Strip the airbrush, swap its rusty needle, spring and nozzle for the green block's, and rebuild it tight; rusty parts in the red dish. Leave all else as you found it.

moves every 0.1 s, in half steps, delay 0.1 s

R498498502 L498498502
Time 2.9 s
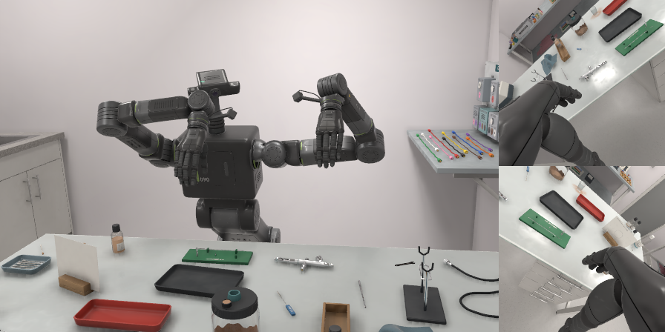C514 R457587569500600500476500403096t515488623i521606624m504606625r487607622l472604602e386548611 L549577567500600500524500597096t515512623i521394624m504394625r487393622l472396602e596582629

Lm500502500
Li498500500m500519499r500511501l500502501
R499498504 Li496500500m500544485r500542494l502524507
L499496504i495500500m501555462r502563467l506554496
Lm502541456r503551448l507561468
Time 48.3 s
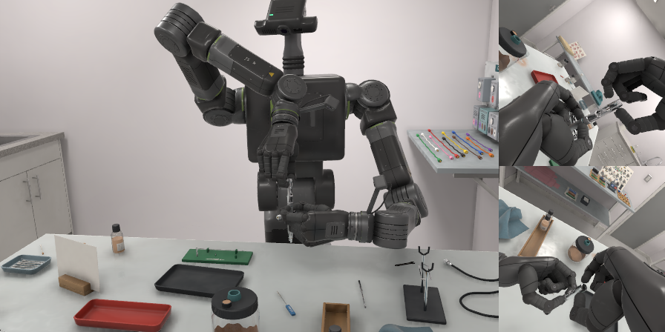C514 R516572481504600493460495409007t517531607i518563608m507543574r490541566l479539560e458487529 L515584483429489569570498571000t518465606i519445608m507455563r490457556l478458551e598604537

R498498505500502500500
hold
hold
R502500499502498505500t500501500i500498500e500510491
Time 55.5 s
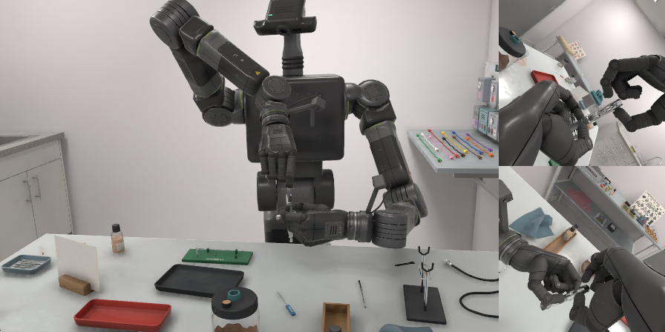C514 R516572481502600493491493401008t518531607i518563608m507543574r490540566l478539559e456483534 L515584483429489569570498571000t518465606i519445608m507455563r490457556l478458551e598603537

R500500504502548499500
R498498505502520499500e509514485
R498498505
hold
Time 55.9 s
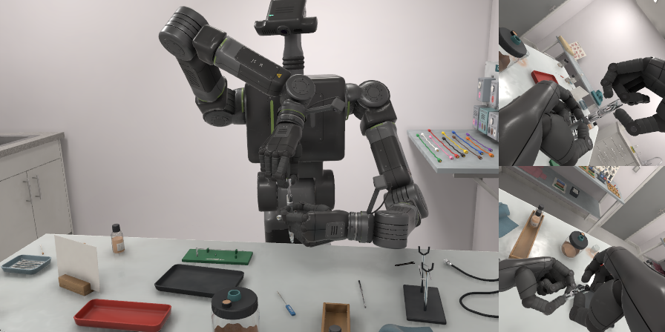C514 R516572481500600494454494411008t518531607i518563608m507543574r490540566l478539559e461489528 L515584483429489569570498571000t518465606i519445608m507455563r490457556l478458551e598604537

hold
hold
hold
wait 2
R499498503499498498500t500504500i501496500
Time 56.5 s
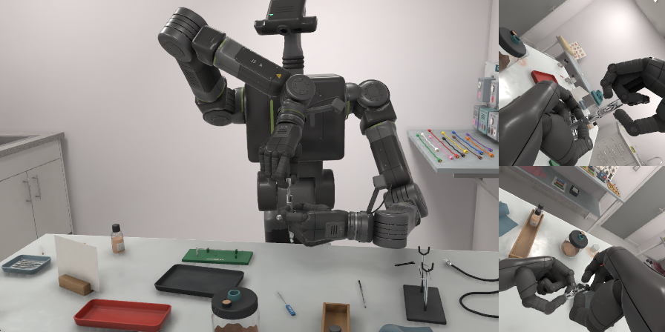C514 R516573481500600494454495411008t518531607i518563608m507543574r490540566l478539559e460489527 L515584483429489569570498571000t518465606i519445608m507455563r490457556l478458551e598603537

R497496503499496498500t500505500i501495500e482512495
R497496503499494498500e477518493
R496498502500490500500i500495500e475518494
R498498501498478501500t500497499i500495500e471512500
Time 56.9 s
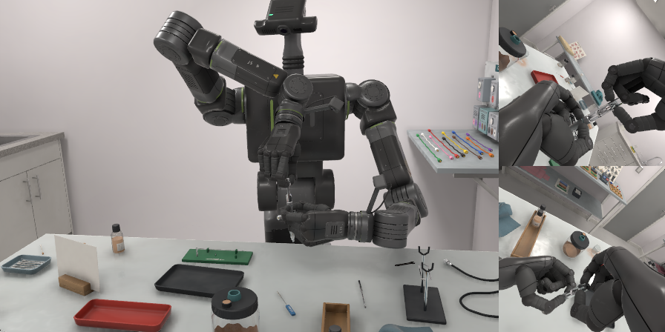C514 R516572481501600494457495410001t518535607i519559608m507543574r490540566l478539559e458491526 L515584483429489569570498571000t518465606i519445608m507455563r490457556l478458551e598603537

R501496502498466501500t500498499i500499499
R501498502497448499500t500503497i501497497m500500499r500500499l500500499
R501498502497432499500t500509496i501495496m500500497r500500497l501500497
R498498501497424499500i501493496e424522521
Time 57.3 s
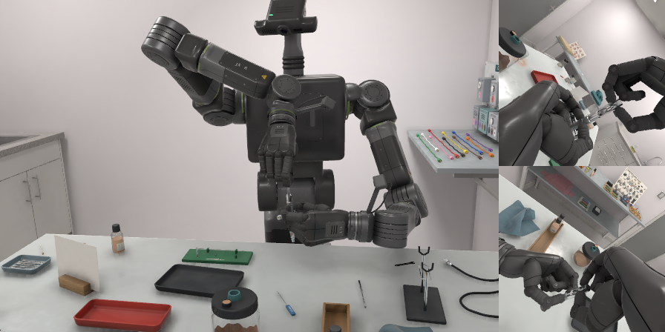C514 R516572481503600493485494401001t518534606i519556607m507543573r490540565l478539559e450494527 L515584483429489569570498571000t519465606i519445608m507455563r490457556l478458551e598603537

R500496500496424500500t501509496i502492496m500500497r500500497l501501497
R500496500496424500500i502491496m500500497r500500497l501501497
R501498502498424501500m500500497
R503498501498428501500t501509496m500500497r500500497l500500498e459520516
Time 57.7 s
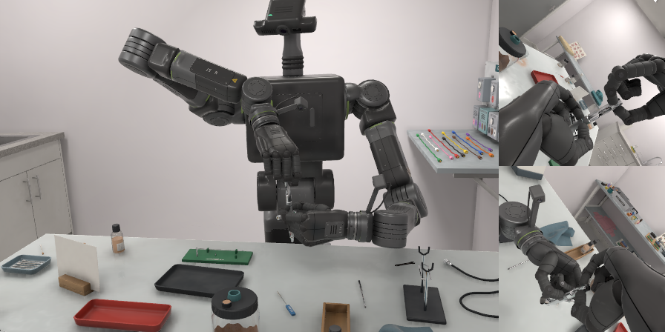C514 R516572481506600494539492408000t518534606i520556607m507543569r490540561l479540555e435499531 L515584483429489569570498571000t519465606i519445608m507455563r490457556l478458551e598603537

R503498501498432501500
R503498501496436500500m500500497r500501497l500500498
R503498501496438500500e466566489
R503498501496438502500e468596477
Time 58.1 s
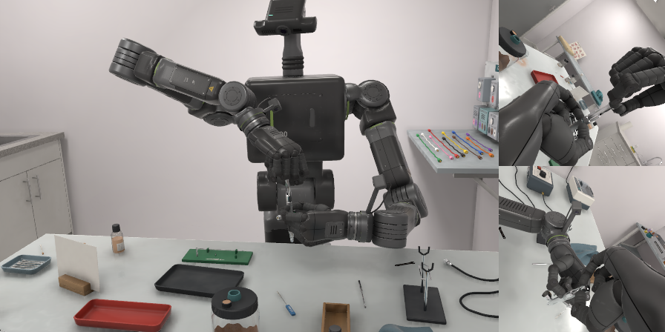C514 R517572481508600495577491437000t518534606i520556608m507543566r491541558l479540553e428504533 L515584483429489569570498571000t519465606i519445608m507455563r490457556l478458551e598604537

R501498502498432501500i500493496m500501498r499501498l500501499
R501500502498426501500
R503498503496422500500r499501499
R504498505496422500500i502492495m500501499r500502499l500501499
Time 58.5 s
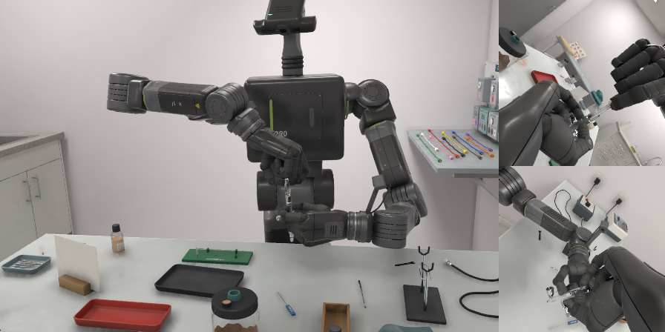C514 R517572481509600498598490480001t518534606i519556608m507544563r490542556l479541551e424522528 L515584483429489569570498571000t519465606i519445608m507455563r490457556l478458551e598603537

R504498505496422500500t501510495
R504498505496424502500i502491495e555522462
R504498505496424502500
R503498503496424502500
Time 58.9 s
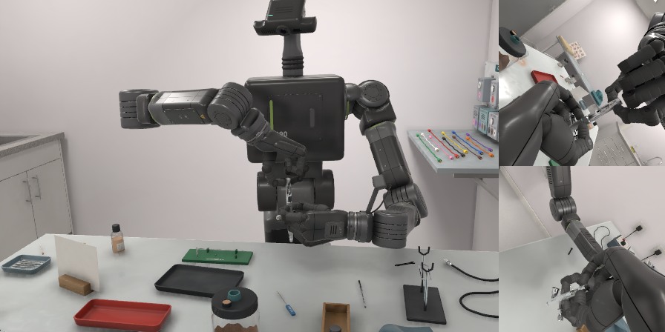C514 R517572481510600501593491535001t518534607i520556608m507545563r490543556l478542551e432531521 L515584483429489569570498571000t518465606i519445608m507455563r490457556l478458551e598604537

R502496504496424502500e576506464
R502498504496424502500
R502498504496424502500e581488475
R500502504497424503500
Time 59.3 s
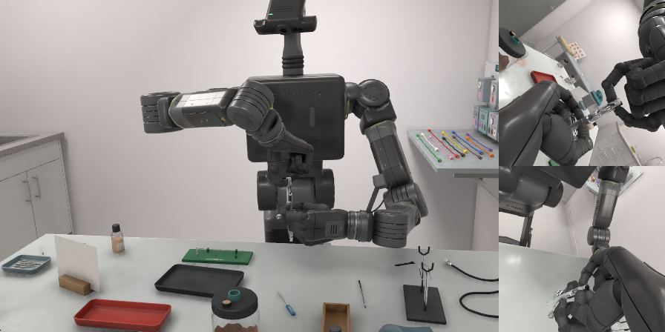C514 R518572482509600504562491578001t518534607i520556608m507545563r490543556l478542551e447533514 L515584483429489569570499571000t518465606i519445608m507455563r490457556l478458551e598603537

R500498504495424504500e582484483
R501496506495428502500
R500498504495440502500e557478494
R499500503496454502500e546466499
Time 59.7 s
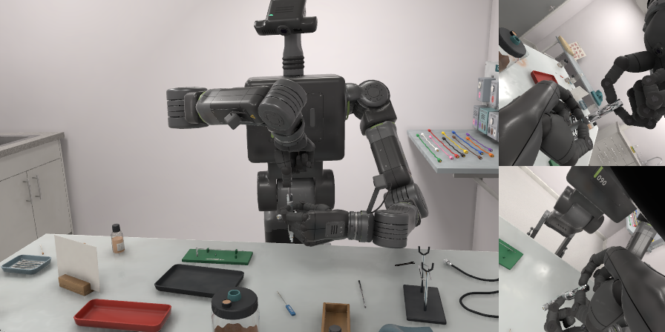C514 R518572482506600505515494599001t518534607i520556608m507545563r490543556l478542551e462530510 L515584483429489569570499571000t518465606i519445608m507455563r490457556l478458551e598604537

hold
R499498503499494503500t501508496i499493496
Rt501505497i499496497
Rt501504498i500496498
